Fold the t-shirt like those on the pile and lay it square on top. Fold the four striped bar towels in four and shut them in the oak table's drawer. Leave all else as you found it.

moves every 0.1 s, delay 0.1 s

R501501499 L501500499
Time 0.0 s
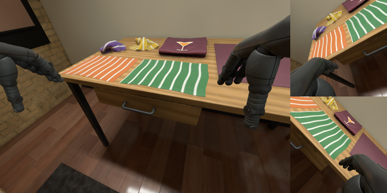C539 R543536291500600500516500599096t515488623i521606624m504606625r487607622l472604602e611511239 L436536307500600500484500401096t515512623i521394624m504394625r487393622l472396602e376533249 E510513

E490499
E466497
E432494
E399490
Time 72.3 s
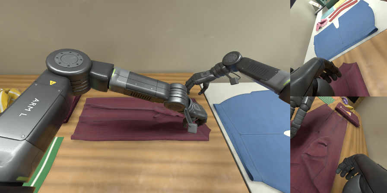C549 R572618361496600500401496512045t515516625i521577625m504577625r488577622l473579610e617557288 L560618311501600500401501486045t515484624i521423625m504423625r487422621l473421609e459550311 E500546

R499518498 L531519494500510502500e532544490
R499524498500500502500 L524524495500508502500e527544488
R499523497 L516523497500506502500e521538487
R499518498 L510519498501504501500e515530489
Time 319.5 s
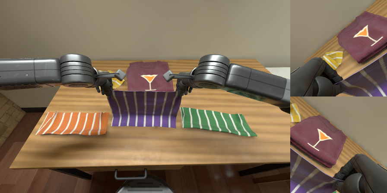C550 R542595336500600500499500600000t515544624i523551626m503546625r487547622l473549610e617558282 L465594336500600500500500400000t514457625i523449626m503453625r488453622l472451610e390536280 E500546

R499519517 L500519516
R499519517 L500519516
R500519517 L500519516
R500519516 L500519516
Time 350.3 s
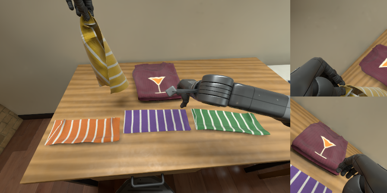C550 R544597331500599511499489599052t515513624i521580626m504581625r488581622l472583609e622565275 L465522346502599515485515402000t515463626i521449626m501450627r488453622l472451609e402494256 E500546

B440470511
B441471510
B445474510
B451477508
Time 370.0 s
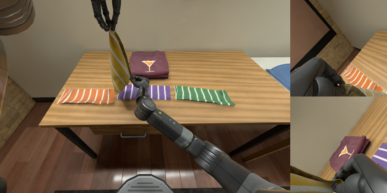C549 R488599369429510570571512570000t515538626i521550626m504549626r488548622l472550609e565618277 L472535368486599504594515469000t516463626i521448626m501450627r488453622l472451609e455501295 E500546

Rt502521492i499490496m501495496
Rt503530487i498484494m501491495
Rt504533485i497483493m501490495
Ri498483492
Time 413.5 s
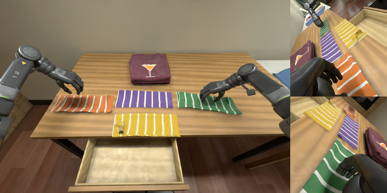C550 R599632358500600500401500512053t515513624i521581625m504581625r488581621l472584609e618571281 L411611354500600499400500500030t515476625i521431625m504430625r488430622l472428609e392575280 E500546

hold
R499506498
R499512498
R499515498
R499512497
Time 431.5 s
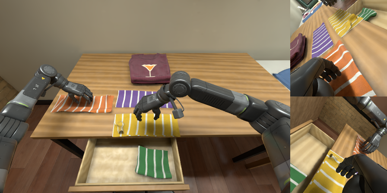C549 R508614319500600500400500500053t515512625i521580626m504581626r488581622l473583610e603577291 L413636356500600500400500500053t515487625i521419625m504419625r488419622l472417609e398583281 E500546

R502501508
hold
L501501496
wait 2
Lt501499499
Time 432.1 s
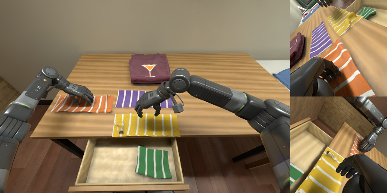C549 R508615322501600500400501500053t515512625i521580626m504581626r488581622l473583610e603577291 L413637356500600500400500500053t515487624i521419625m504419625r488419622l472417609e398583282 E500546

hold
Li500499500
hold
Lm500500501
R501501498 Lt500500501
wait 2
L502502497t500495500i500505500m500505500r500505500l500504500
L503504497
L504504497i500505500m500506500r500505500l500504500
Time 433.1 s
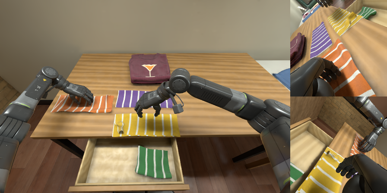C549 R508615322501600500400501500053t515512625i521580626m504581626r488581622l473583610e603577291 L414637356500600500400500500048t515485625i521422625m504422625r488422622l472420609e398583282 E500546

L504504496t500495500i500505500m500505500r500505500l500504500
L504504496i500505500m500505500r500505500l500504500
L504504496i500505500m500505500r500505500l500505500
L504504496t500495500i500505500m500505500r500505500l500505500
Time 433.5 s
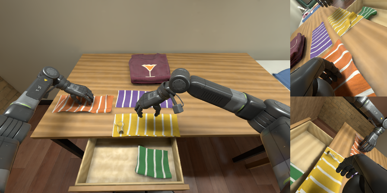C549 R508615322501600500400501500053t515512625i521580626m504581626r488581622l473583610e603577291 L415637356500600501400500500042t515484625i521427625m504427625r488428622l472425609e398583282 E500546

L504504496t500495500i500505500m500505500r500505500l500505500
L504504497t500494500i500505500m500505500r500505500l500505500
L504504497t500494500i500506500m500505500r500505500l500505500
L504504496t500493500i500506500m500505500r500505500l500505500
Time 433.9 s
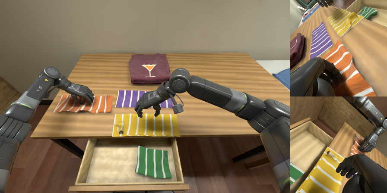C549 R508615322501600500400501500053t515512625i521580626m504581626r488581622l473583610e603577291 L416637357500600500400500500033t515481625i521432626m504433625r488434622l472431609e398584282 E500546

L504504496t500492500i500506500m500505500r500505500l500505500
L504504496t501492500i500506500m500505500r500505500l500506500
L505503496t501491499i500506500m500505500r500505500l500506500
L505503496t501491499i500506500m500505500r500505500l501506500
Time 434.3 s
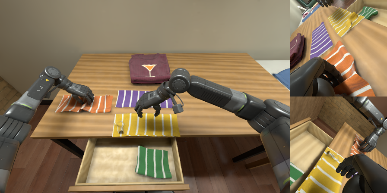C549 R508615322501600500400501500053t515512625i521580626m504581626r488581622l473583610e603577291 L417637356500600501400500500021t515475625i521439626m504439625r488440622l472438609e398584281 E500546

L504503497t500492499i500506500m500505500r500505500l501506500
L504502497t500494500i500506500m500505500r500505500l500506500
L503502497t500495500i500507500m500505500r500505500l500506500
Lt500494500i500507499m500506500r500506500l500506500
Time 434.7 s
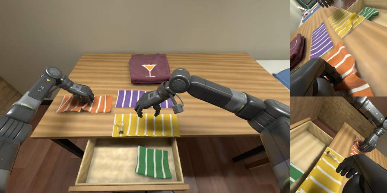C549 R508615322501600500400501500053t515512625i521580626m504581626r488581622l473583610e603577291 L418637356500600500400500500009t515469625i521445626m504445626r488446622l472445610e399584281 E500546

L502502496t500492499i500508498m500506499r500506500l500506500
Lt500496499m500507499r500505500
L501502497t500493498i500503499m500503499
L501501497t502481495i499509497m501504498
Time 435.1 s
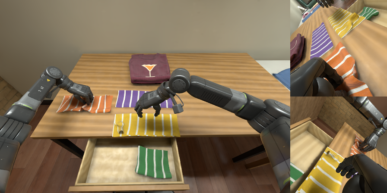C549 R508615322501600500400501500053t515512625i521580626m504581626r488581622l473583610e603577291 L419637356500600500400500500006t514470626i521449626m503449626r487452622l472451610e398584281 E500546

Lt503469489i498514494m501506496
Lt505462484i498518492m501509495
Li498517492
Lt505465484
Li499518492
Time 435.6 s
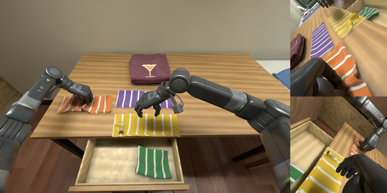C549 R508615322501600500400501500053t515512625i521580626m504581626r488581622l473583610e603577291 L418637356500600500400500500000t514465625i522451625m504449625r487453622l472451610e398584281 E500546

hold
L502501497t505465484m501510496
L501496497
L501488497
L501478497m501509495
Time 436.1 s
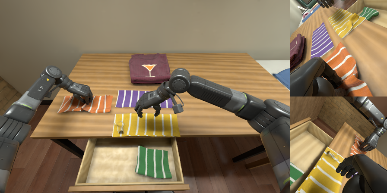C549 R508615322501600500400501500053t515512625i521580626m504581626r488581622l473583610e603577291 L418635356500600500400500500000t514465625i520452625m504450626r487453622l472451610e398584281 E500546

L502471498
L502467498
L501467498
L501467498
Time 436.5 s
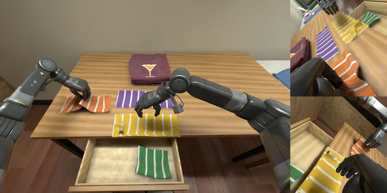C549 R508615322501600500400501500053t515512625i521580626m504581626r488581622l473583610e603577291 L418623356500600500400500500000t514465625i520452625m504450626r487453622l472451610e395580281 E500546

L502467498
L502468497
L501467497
L502466496
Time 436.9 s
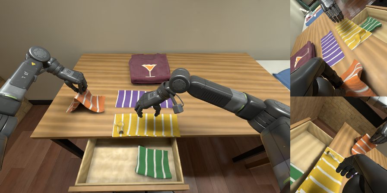C549 R508615322501600500400501500053t515512625i521580626m504581626r488581622l473583610e603577291 L419610356500600500400500500000t514465625i520452625m504450626r487453622l472451610e394575282 E500546

L505464494
L508464491
L509467489e506491509
L510476487
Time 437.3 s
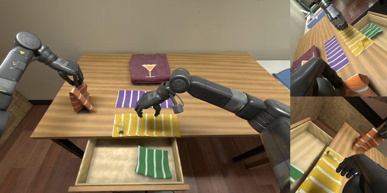C549 R508615322501600500400501500053t515512625i521580626m504581626r488581622l473583610e603577291 L421595354500600501400500500000t514465625i520452625m504450626r487453622l472451610e392570282 E500546

L511486485
L511493482
L511497479
L512498475500500501500
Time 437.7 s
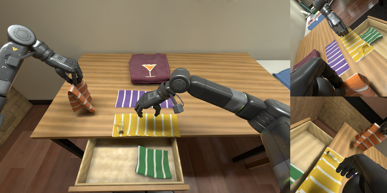C550 R508614322501600500400501500053t515512625i521580626m504581626r488581622l473583610e603577291 L424591348500600500400500500000t514465625i520452625m504450626r487453622l472451610e390571278 E500546

L513499471
L514499467
L514500465500500500500
L513500465500500501500
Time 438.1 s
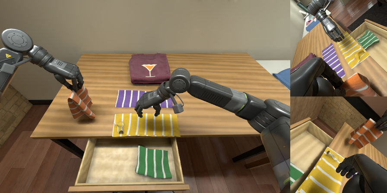C550 R508614322501600500400501500053t515512625i521580626m504581626r488581622l473583610e603577291 L430590335498600501400498500000t514465625i520452625m504450626r487453622l472451610e384573270 E500546

L512500468
L510500473
L508500480
L505500488
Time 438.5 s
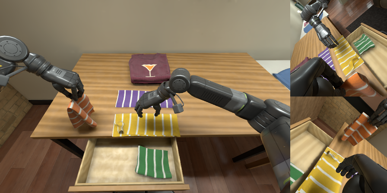C549 R508614322501600500400501500053t515512625i521580626m504581626r488581622l473583610e603577291 L433590325497600501400497500000t514465625i520452625m504450626r487453622l472451610e380573263 E500546

L503501494499500501500
hold
L501500499500500500500
hold
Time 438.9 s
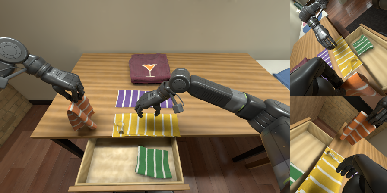C549 R508614322501600500400501500053t515512625i521580626m504581626r488581622l473583610e603577291 L434590324497600500400497500000t514465625i520452625m504450626r487453622l472451610e379573263 E500546

hold
hold
hold
hold
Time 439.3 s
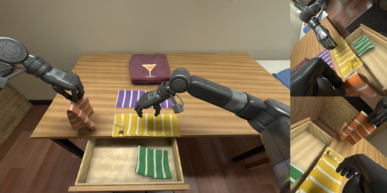C549 R508614322501600500400501500053t515512625i521580626m504581626r488581622l473583610e603577291 L434590324497600500400497500000t514465625i520452625m504450626r487453622l472451610e379573263 E500546

hold
hold
hold
hold
hold
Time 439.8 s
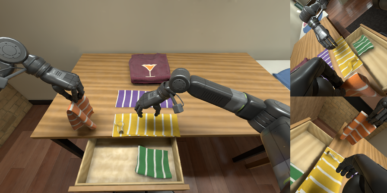C549 R508614322501600500400501500053t515512625i521580626m504581626r488581622l473583610e603577291 L434590324497600500400497500000t514465625i520452625m504450626r487453622l472451610e379573263 E500546

hold
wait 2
L503501491
L506501484
L509501475
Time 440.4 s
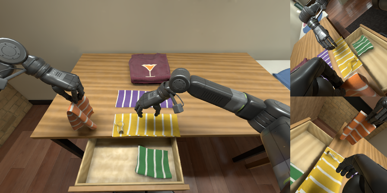C550 R508614322501600500400501500053t515512625i521580626m504581626r488581622l473583610e603577291 L435590321497600500400497500000t514465625i520452625m504450626r487453622l472451610e378573261 E500546

L512502470
L513503468
L513503468
L512504469
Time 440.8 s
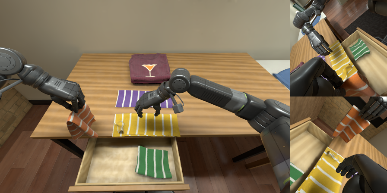C549 R508614322501600500400501500053t515512625i521580626m504581626r488581622l473583610e603577291 L439591310497600500400497500000t514465625i520452625m504450626r487453622l472451610e374570253 E500546

L512505468
L513506468
L514508467
L514511467
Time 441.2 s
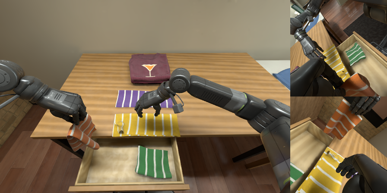C549 R508614322501600500400501500053t515512625i521580626m504581626r488581622l473583610e603577291 L444593298497600500400497500000t514465625i520452625m504450626r487453622l472451610e371566245 E500546

L513515468
L510518474
L506520480
L503524486
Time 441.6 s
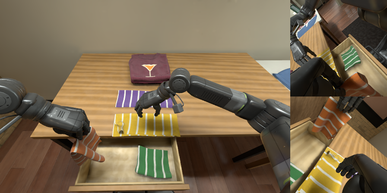C549 R508614322501600500400501500053t515512625i521580626m504581626r488581622l473583610e603577291 L448600288497600500400497500000t514465625i520452625m504450626r487453622l472451610e369560238 E500546

L501527489
L500529493
L500529495
L500524497
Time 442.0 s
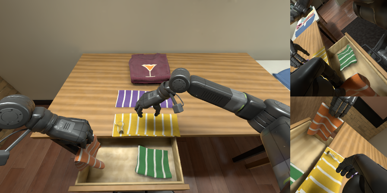C549 R508614322501600500400501500053t515512625i521580626m504581626r488581622l473583610e603577291 L448611285497600500400497500000t514465625i520452625m504450626r487453622l472451610e368559235 E500546

L499518497
L494513498
L487511498
L482513498
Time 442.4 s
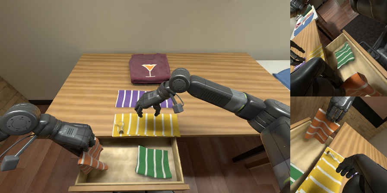C549 R508614322501600500400501500053t515512625i521580626m504581626r488581622l473583610e603577291 L446617285497600500400497500000t514465625i520452625m504450626r487453622l472451610e368557233 E500546

L481516498
L484519498
L490519498
L498520499501500501500
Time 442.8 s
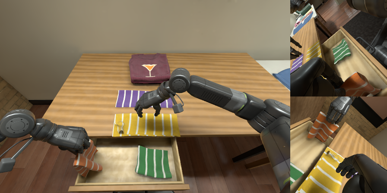C549 R508614322501600500400501500053t515512625i521580626m504581626r488581622l473583610e603577292 L440624285497600500400497500000t514465625i520452625m504450626r487453622l472451610e367553231 E500546

L506521499501500502500
L512522498500500504500
L515522498500500505500
L517521498500500505500
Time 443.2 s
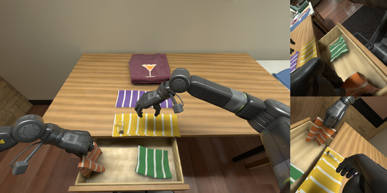C549 R508614322501600500400501500053t515512625i521580626m504581626r488581622l473583610e603577291 L443632285493600500400493500000t514465625i520452625m504450626r487453622l472451610e369564234 E500546

L518519499500500505500
L519518499501500505500
L520518499501500505500
L520517498500500506500
